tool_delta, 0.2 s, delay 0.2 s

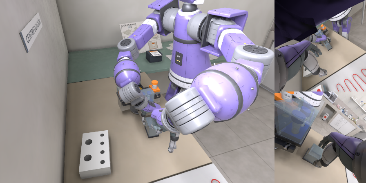R 70 584 600, 0 100 0, 97 0 22, 58, tips 15 10 124, 24 83 125, 6 83 125, -10 40 66. L 86 406 348, 0 100 0, 24 0 -97, 61, tips 15 -9 124, 24 -84 125, 6 -84 126, -10 -40 66. Base. Camera 657, 0 56 83, 100 0 0

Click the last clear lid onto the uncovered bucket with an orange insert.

R500500509500500500485t500507500i500492500m500492500r500500500 L500500500500500500501t500501500i500500500m500500500r500499500 B500500500
